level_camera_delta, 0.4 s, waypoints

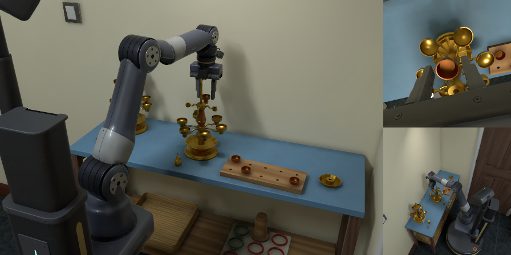R 47 556 1341, 0 100 0, 93 0 -36, 44. Base. Camera 774, -1 46 89, 100 1 0

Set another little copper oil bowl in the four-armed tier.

R505474495500500500500 B500500500
